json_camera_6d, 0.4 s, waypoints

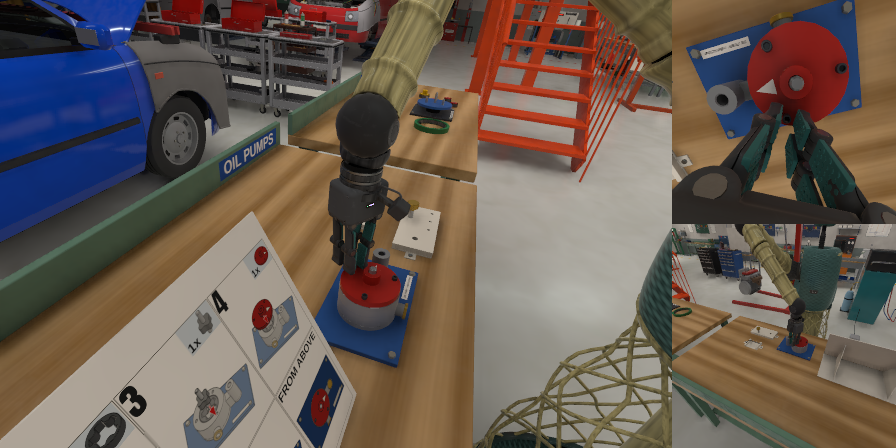R 25 56 623, -8 83 55, -77 30 -57, 16. Base. Camera 477, 8 -83 -55
{"arm": {"position": [0.025, 0.056, 0.623], "rotation": [0.634, 0.466, -0.618, -0.769, 0.297, -0.566], "gripper": 0.016}, "base": [0.000, 0.000, 0.000]}

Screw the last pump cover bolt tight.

{"arm": {"position": [0.021, 0.061, 0.614], "rotation": [0.997, 0.065, 0.041, -0.002, 0.550, -0.835], "gripper": 0.016}, "base": [0.000, 0.000, 0.000]}
